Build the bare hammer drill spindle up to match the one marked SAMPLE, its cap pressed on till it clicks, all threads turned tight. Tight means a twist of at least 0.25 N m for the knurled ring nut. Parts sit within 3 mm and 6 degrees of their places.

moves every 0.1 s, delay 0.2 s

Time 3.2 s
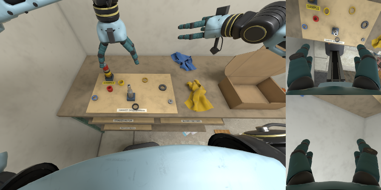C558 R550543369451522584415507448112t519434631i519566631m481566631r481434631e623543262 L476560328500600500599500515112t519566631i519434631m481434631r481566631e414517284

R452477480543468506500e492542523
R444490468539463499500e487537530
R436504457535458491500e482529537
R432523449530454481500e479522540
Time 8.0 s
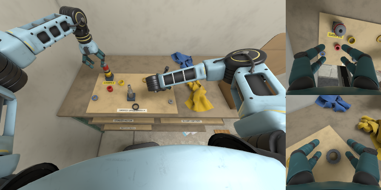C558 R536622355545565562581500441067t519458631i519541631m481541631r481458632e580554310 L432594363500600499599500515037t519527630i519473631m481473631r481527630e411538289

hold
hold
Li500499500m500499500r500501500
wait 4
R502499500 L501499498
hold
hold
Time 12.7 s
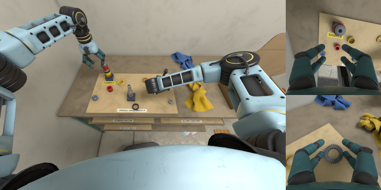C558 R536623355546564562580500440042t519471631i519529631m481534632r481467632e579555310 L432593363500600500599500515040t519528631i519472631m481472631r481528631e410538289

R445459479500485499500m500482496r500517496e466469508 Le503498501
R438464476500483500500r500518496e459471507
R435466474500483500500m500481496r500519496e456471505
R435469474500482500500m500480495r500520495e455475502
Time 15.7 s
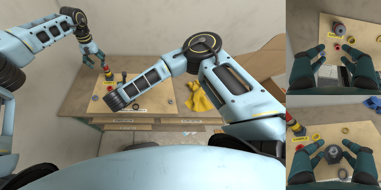C558 R480610334509563577599500488042t519471631i519529631m481533631r481467631e541545313 L432594363500600500599500515040t519528631i519472631m481472631r481528631e411537289

R501524499m500463486
R501529499r500538486
R501530499m500462486
R501526499r500539485
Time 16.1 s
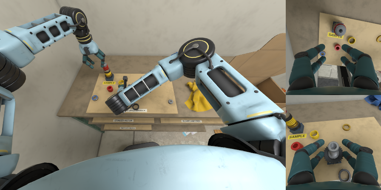C558 R480617334509563577599500488042t519471631i519529631m481533631r481467631e540547313 L432594363500600500599500515040t519528631i519472631m481472631r481528631e411537289

R501520499m500461485
R501513499m500460485r500540485
R501506499m500460484r500540484
Rr500541484
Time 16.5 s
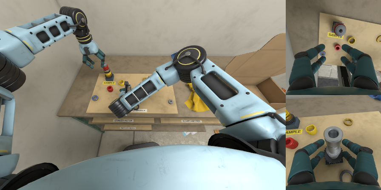C558 R480626334509563577599500488042t519471631i519529631m481533631r481467631e538553312 L432594363500600500599500515040t519528631i519472631m481472631r481528631e411537289

Rm500459484
Rr500542484
Rm500458483
Rt500493500i500507500m500464487r500536487
Rt500489500i500512500m500469490r500531490
Rm500470490r500530490
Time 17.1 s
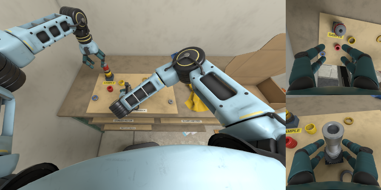C558 R480627334509563577599500488042t519471631i519529631m481533631r481468631e538554312 L432594363500600500599500515040t519528631i519472631m481472631r481528631e411537289

Ri500507500m500471491r500528491
Rm500472491r500527491
Rm500474492r500526492
Rm500475493r500525493
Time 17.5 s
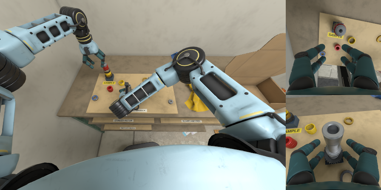C558 R480627334509563577599500488064t519460631i519540631m481533631r481467631e538554312 L432594363500600500599500515040t519528631i519472631m481472631r481528631e411537289

Rm500477493r500523493
Rm500478494r500522494
Rm500479494r500521494
Rm500480495r500520495
Rm500482495r500518495
Rm500483496r500517496
Rm500484496r500516496
Rm500486497r500514497
Rm500487497r500513497
Rm500488498r500512498
Rm500489498r500511498
Rm500491499r500509499
Rm500492499r500508499
Rm500493499r500507499
Rm500494499r500506500
Rm500496500r500505500
Rm500497500r500503500
Rm500498500r500502500
Rm500499500r500501500
Rm500500501r500500501
Rm500501500r500499500
Rm500502500r500498500
Rm500502500r500498500
Rm500504500r500496500
Rm500504500
Rr500497500
hold
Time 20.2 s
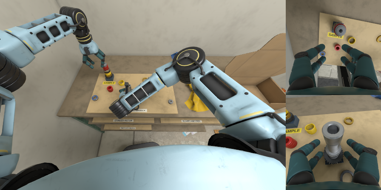C558 R480627334509563577599500488064t519460631i519540631m481538631r481462631e538554312 L432594363500600500599500515040t519528631i519472631m481472631r481528631e411537289

hold
R501485499t500498500i500502500m500502500r500498500
R501468499r500498500
R501449500
R501437500500500500500t500505500i500495500m500495500r500505500
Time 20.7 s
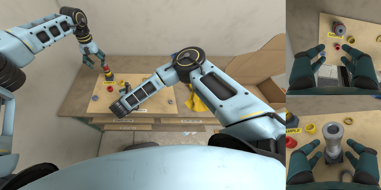C558 R480626334509563577599500488065t519460631i519541631m481540631r481460631e538553312 L432594363500600500599500515040t519528631i519472631m481472631r481528631e411537289

R502433501498499500500i500495500m500495500r500505500
R503437504495497500500
R507454511486492501500t500503500i500496500m500496500r500504500
R512471518478487501500t500507500i500490499m500490499r500510499
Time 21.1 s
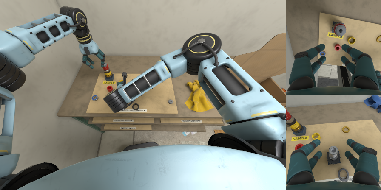C558 R480607334508564576599500489061t519462631i519539631m481538631r481462631e543543313 L432594363500600500599500515040t519528631i519472631m481472631r481528631e411537289

R516485525474481500500t500501500i500499500m500499500r500501500
R519491530474475499500t500499500m500502500r500498500
R523494536479467498500
R526496542484460497500t500498500
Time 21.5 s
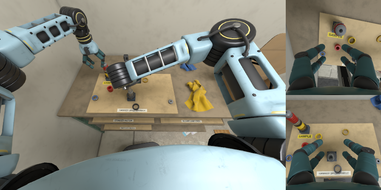C558 R483595340498581559600499505050t519467631i519533631m481532631r481468631e562536313 L432594363500600500599500515040t519528631i519472631m481472631r481528631e411537289

R529498547491453498500m500501500
R531502550497448500500
R531509549503450504500
R528519543508455508500
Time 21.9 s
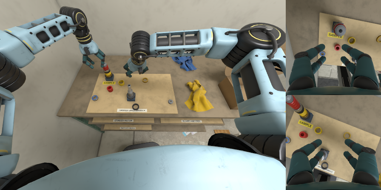C558 R490595352482590539590500543055t519464631i519536631m481536631r481464631e574538312 L432594363500600500599500515040t519528631i519472631m481472631r481528631e410537289

R523532534511464514500
R518543525513472519500
R514552517514481523500
R511555511514488525500
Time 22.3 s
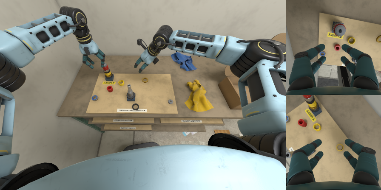C558 R498600366457586527555502583056t519464631i519536631m481536631r481464631e585547308 L432594363500600500599500515040t519528631i519472631m481472631r481528631e410537289

R508550506512493523500
R506539504509496518500
R503524501506498511500
hold
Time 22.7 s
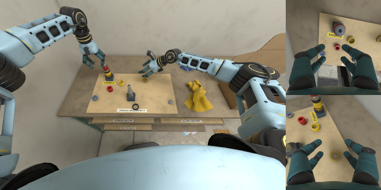C558 R501616372431567527538501593056t519464631i519536631m481536631r481464631e592564303 L432594363500600500599500515040t519528631i519472631m481472631r481528631e410537289

hold
hold
hold
hold
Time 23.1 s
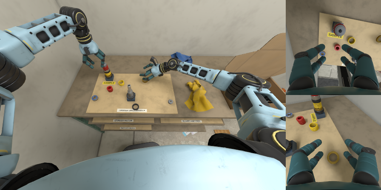C558 R502622372425559529536500593056t519464631i519536631m481536631r481464631e593571300 L432594363500600500599500515040t519528631i519472631m481472631r481528631e410537289

hold
hold
hold
R499499498
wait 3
R500510499
R499521498
R499527498
R500527498
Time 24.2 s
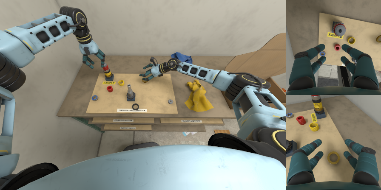C558 R502624372425559529536500593056t519464631i519536631m481536631r481464631e592572300 L432594363500600500599500515040t519528631i519472631m481472631r481528631e410537289

R500523499
R500518499
R500511499
hold
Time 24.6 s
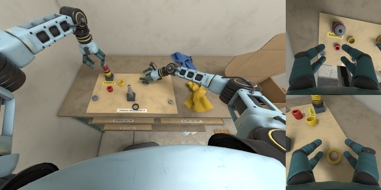C558 R502633372424559529536500593056t519464631i519536631m481536631r481464631e589577299 L432594363500600500599500515040t519528631i519472631m481472631r481528631e410537289

hold
hold
hold
hold
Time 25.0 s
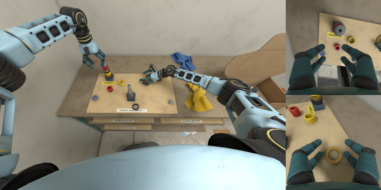C558 R502634372424558529536500593056t519464631i519536631m481536631r481464631e589577299 L432594363500600500599500515040t519528631i519472631m481472631r481528631e410537289

R500500498t500506500i500494500m500494500r500506500
Rt500501500i500498500m500498500r500502500
Rt500505499i500492499m500492499r500508499
R500500499t500505499i500492499m500491499r500510499
Rm500491499r500509499
Rt500505500i500494499m500492499r500508499
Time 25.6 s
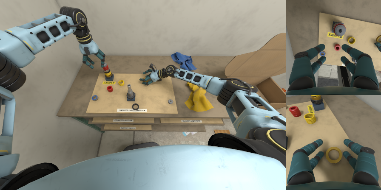C558 R502634372424559529536500593047t519468631i519531631m481532631r481468631e589577299 L432594363500600500599500515040t519528631i519472631m481472631r481528631e410537289

Rt500505500i500494499m500492499r500508499
hold
Rt500502500
Ri500499500
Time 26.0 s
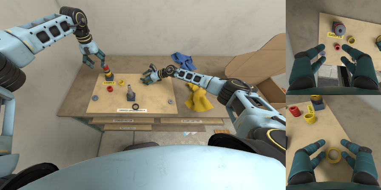C558 R502634372425559529536500593034t519474630i519524630m481529631r481471631e589577299 L432594363500600500599500515040t519528631i519472631m481472631r481528631e410537289

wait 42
R500489499
R500476499
R499457498e511475505
R498444496500499500500
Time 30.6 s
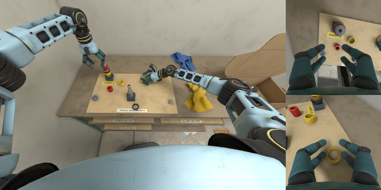C558 R502634372425559529536500593030t519476630i519522630m481529631r481471631e589577299 L432594363500600500599500515040t519528631i519472631m481472631r481528631e410537289

R492439486500495500500
R485441475500490500500
R477446461500485500500
R471451452500481500500
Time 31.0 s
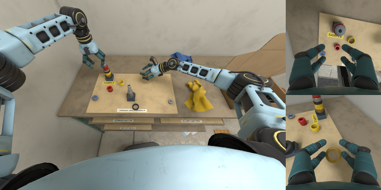C558 R500616370424559528534500594030t519476630i519522630m481529631r481472631e595566300 L432594363500600500599500515040t519528631i519472631m481472631r481528631e410537289

R467456446500479500500
R466461443500478500500
R465473442499477501500
R465487443499478501500e485500510
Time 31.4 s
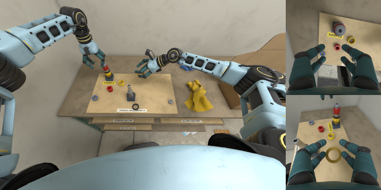C558 R492601357421559514517499598030t519476630i519522630m481529631r481472631e596562301 L432594363500600500599500515040t519528631i519472631m481472631r481528631e410537289

R470498451499481501500
R477503462500485500500
R487503476500490500500
hold
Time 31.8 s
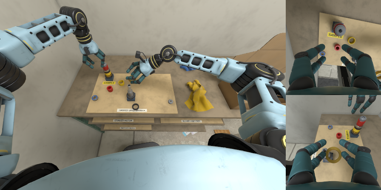C558 R481595338419559495493500600030t519476630i519522630m481529631r481472631e593561303 L432594363500600500599500515040t519528631i519472631m481472631r481528631e410537289

hold
hold
hold
hold
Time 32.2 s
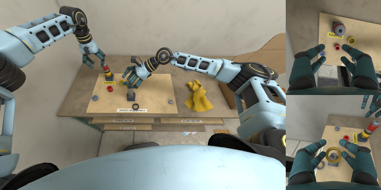C558 R478596332420559488485500599030t519476630i519522630m481529631r481472631e591562304 L432593363500600500599500515040t519528631i519472631m481472631r481528631e410537289

hold
R499507499
R499517498
R499528498
R500533498
R501532499
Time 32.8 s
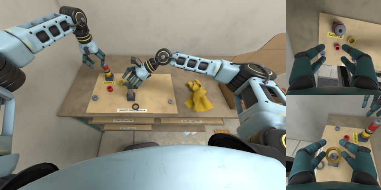C558 R478599332420559488485500599030t519476630i519522630m481529631r481472631e590564304 L432593363500600500599500515040t519528631i519472631m481472631r481528631e410537289

R501527499
R501521499
R500516499
R500517498
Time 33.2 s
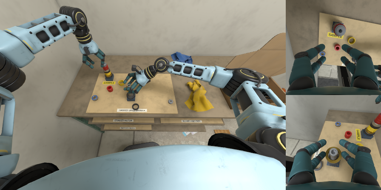C558 R478610332420559487485500599030t519476630i519522630m481529631r481472631e589568303 L432593363500600500599500515040t519528631i519472631m481472631r481528631e410537289

R500521499
R500525499
R500525499t500503500i500496500m500492499r500507499
R501521499t500499501i500503501m500502501r500498501
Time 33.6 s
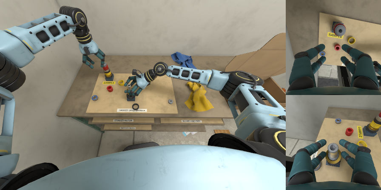C558 R478616332420559488485500599030t519476630i519522630m481524630r481476630e588572303 L432593363500600500599500515040t519528631i519472631m481472631r481528631e410537289

R501515499
Rr500496501
Rm500503501
R500505499m500504501r500496501
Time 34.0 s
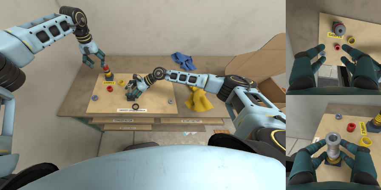C558 R478622332420558488485500599032t519475631i519523630m481523630r481477630e587574302 L432593363500600500599500515040t519528631i519472631m481472631r481528631e410537289

Rm500504502
Rr500499501
hold
R500500498t500489500i500512500m500516501r500488500 L506506499
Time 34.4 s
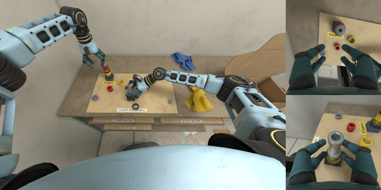C558 R478622333420559488485499599033t519475631i519524631m481524631r481473631e587574302 L432594363500600500599500515040t519528631i519472631m481472631r481528631e411537290

R499492499m500519501r500487500e500493503 L516516498
R499478499m500519500r500490499 L529531497
R500460499i500505500m500505499r500497499 L541543497
R501445498m500497499r500501499 L549551497
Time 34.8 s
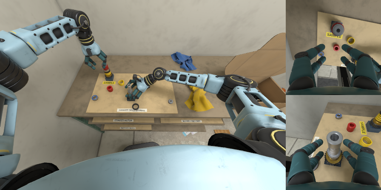C558 R478620332420559488485500599053t519465631i519534631m481540632r481462632e588572302 L436598363500600500599500515040t519528631i519472631m481472631r481528631e412539290

R502435498500501499500t500499500r500502500 L552554497
R508439498500507494500t500505500i500495500m500490500r500505500 L548549498
R518454497501515486500m500495500r500505500 L539540498
R527472495500523478500t500505500m500495500r500505500 L526527498
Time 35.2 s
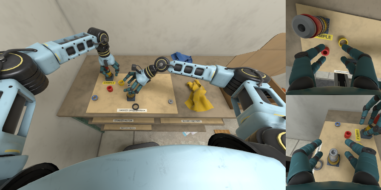C558 R478604332420559489486500599056t519464631i519536631m481538631r481463631e590566304 L451614363500600499599501515040t519528631i519472631m481472631r481528631e418545293

R532483494498529473500t500504500i500496500m500495500r500505500 L514514498
R535489495496532471500t500502500m500496500r500503500
R537491496494533470500t500505499i500492499m500492499r500508499e494461503
R537492497491534470500t500502500i500498500m500498500r500503500e487466506
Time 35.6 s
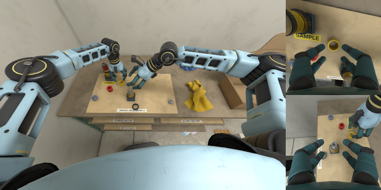C558 R489594331440580509517501599044t519470631i519530631m481531631r481469631e594549303 L459623362500600499599500515040t519528631i519472631m481472631r481528631e425551296

R537492497489534471500t500499500r500501500e484470507
R534493497487538475500t500498500
R531495497487543481500i500502500
R527497497488550487500
